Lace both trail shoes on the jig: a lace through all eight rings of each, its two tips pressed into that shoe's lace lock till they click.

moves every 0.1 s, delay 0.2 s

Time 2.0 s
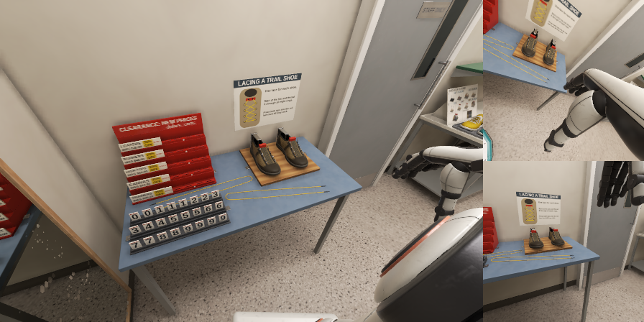C540 R623604341501600500502500600136t521485675i530648677m506649678r482650673l460647646e537537258

hold
Ri499500500m500497500
Ri497500500m500473498r500485502l500497502
Ri494500500m501438479r501441491l502469509
Ri493500499m502424446r502417458l509424494
Rm503447440r503432425l510415454
Rm502479459r502470436l506448436
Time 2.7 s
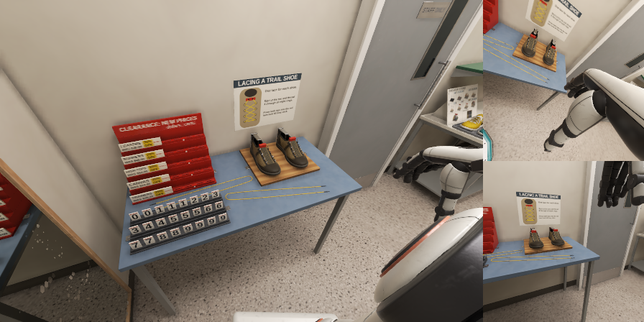C540 R623604341501600500502500600117t521484675i525648677m506598665r483605669l462625654e537537258

Rl501487452
R500500500m500498491r501500492l500500482
Ri500501500m500500493r501500497l501501492
R494501504501507501500t500506501i500496500m500500495l501501495
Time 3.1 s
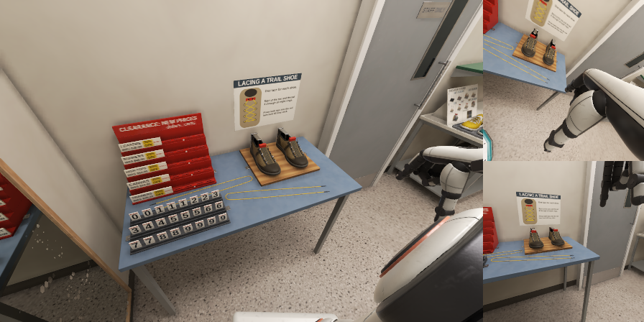C540 R623604341501600500502500600097t521484675i522643678m509562612r485557596l469554590e537537258

R484504510502518502500t500511501i500490500
R478506513503524502500t500513501i500488500
R478506513504524502500t500513500i500489500
R479505513504522502500t500512500i500488500
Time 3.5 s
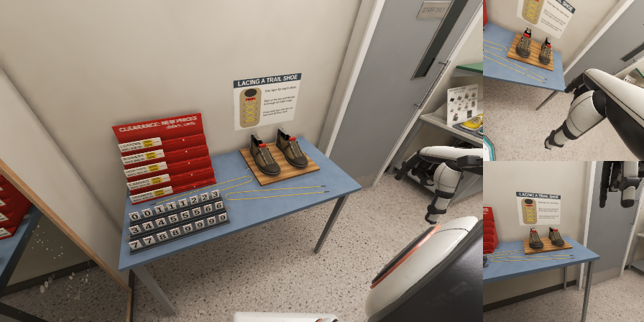C540 R619605344498600501520499598084t522493676i522635678m509562606r486557594l470555585e530538253

R479505513503521502500t500512500i500488500
R479505514503520502500t500513500i500489500
R479505515503519503500t500512500i500488494
R478505515503518503500t500510499i500488488
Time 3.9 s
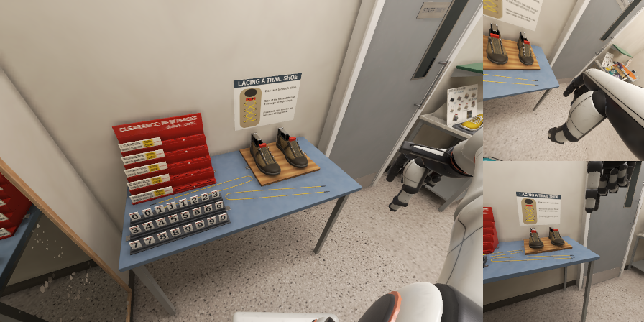C540 R610608350496600507551496586060t522509677i522620678m509562605r486557594l470555585e524540244

R478505515503517503500t500509493i501488480
R477504516503516503500t500510486i502490485
R476504517503517504500t500507486i502490492
R474504516503518505500i501490498
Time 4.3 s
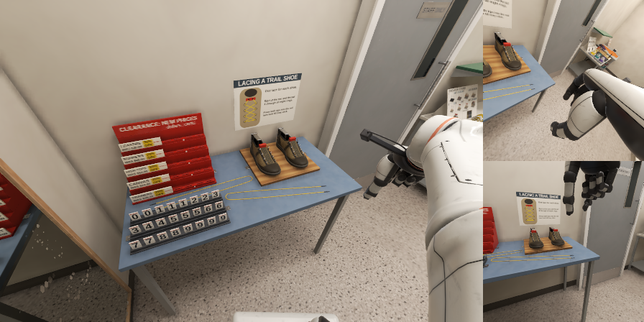C540 R600610357494599514573495568037t522524672i523602661m509562605r486557594l470555585e526541237

R471506514503519506500t501506491i501489500
R468506511503519506500t502511494i500495500
R467505507502519506500t502510496i501495500
R465505503502520507500t502508498i501496499
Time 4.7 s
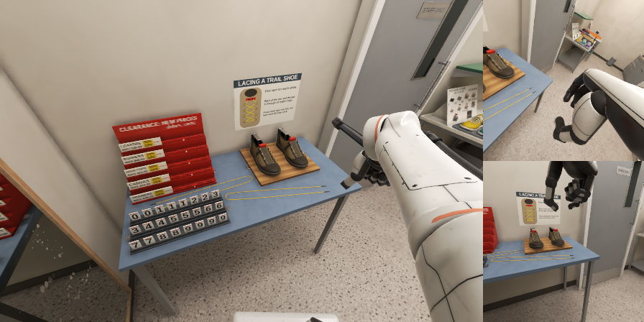C540 R588612364491597521589498545022t522532657i525590657m509562605r486557594l470555585e532541235

R463506499503520508500t501505499
R460507494502521510500t500508500i500498500
R453508489502524512500t500501499i500495498m500500499r500501499l500500499
R450508484502526513500t500499500i500499500m500500501r499500500l501500500
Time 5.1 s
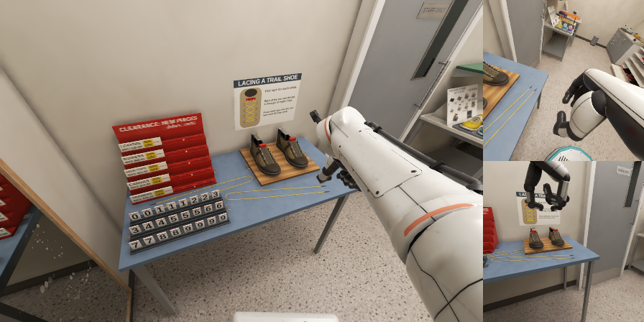C540 R572614365490595530599506515009t525543655i526586656m509562605r486557594l470555585e539541234

R449509480501528515500t500503500m500500501
R455508479500527516500t501506499i501496499m500500499r500500499l500500499
R463508480499523515500t500502500i499500500m500501500r500501500l500501500
R466507480498522515500t500501500
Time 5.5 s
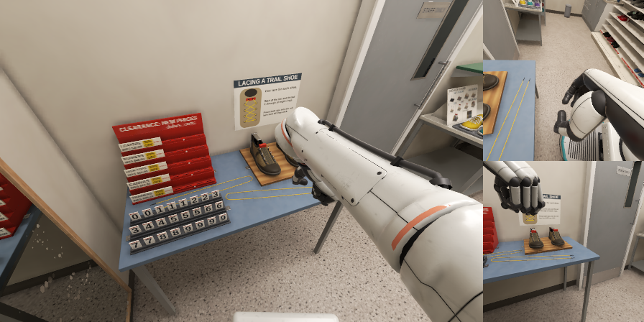C540 R551617359487591540594524476005t524546655i526585656m509561605r486557594l470555584e545540236

R466507482498523515500i499503501r500500501l501500501
R463507485497526516500
R461507490496526517500
R461507496496525517500
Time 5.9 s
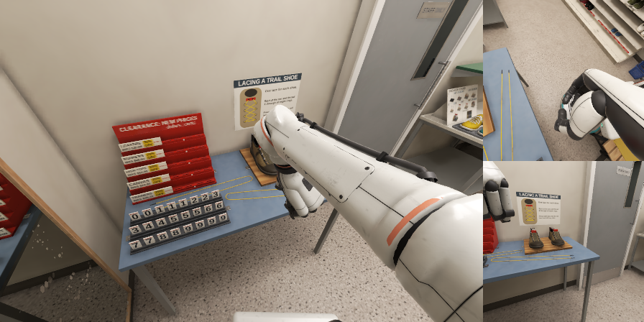C540 R535620351485587546572542445004t525548654i525585657m509562605r486557594l470556585e546540239

R460507501496525517500
R464506502496523516500
R472504502496517513500
R481502502498511510500
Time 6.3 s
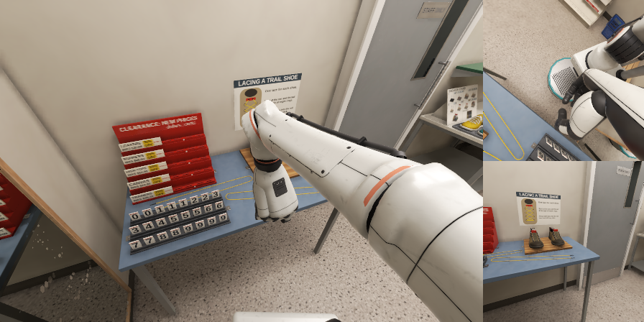C540 R518623350484586549535551421004t525548654i525585657m509562605r486557594l470555585e544538247

R491501501499505506500
R498500500
hold
hold
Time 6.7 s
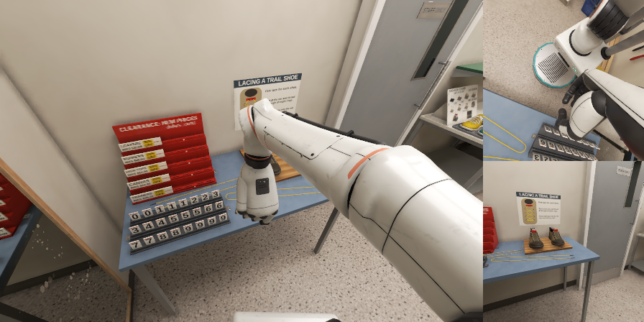C540 R511625350483586549518551416004t525548654i525585657m509562605r486557594l470555585e543538249

B501499500
B502495502
B505489504
B508482506
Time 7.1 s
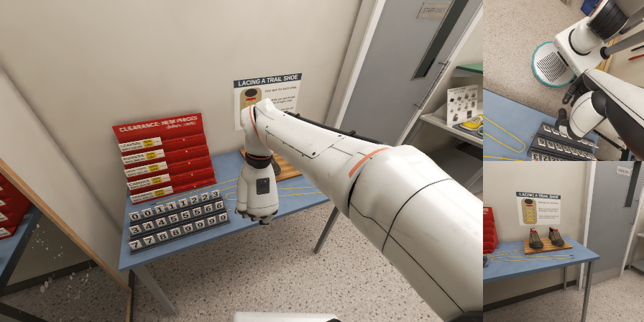C540 R511624350482586549518551416004t525548654i525585657m509562605r486557594l470555585e544538249

B511476509
Ri501500500 B513470511
B516465512
B519459514
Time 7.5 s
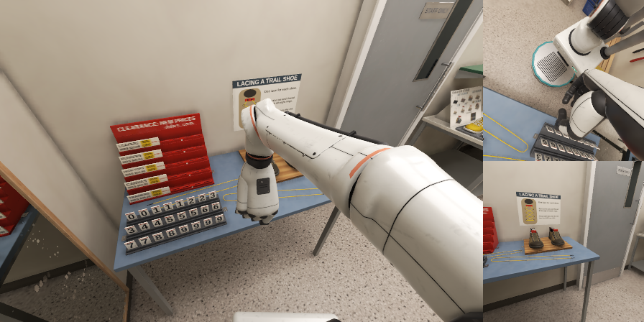C540 R511624350482586549517551416004t525548654i525585657m509562605r486557594l470555585e545538250

Ri499500500 B521455516
B522451518
B524447519
B526444520
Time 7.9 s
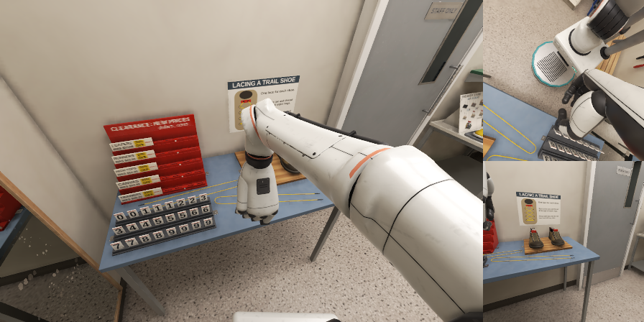C540 R511624350482586549517551416004t525548654i526585657m509562605r486557594l470555585e547538250

B528440522
B529438523
B529437523
B530435523
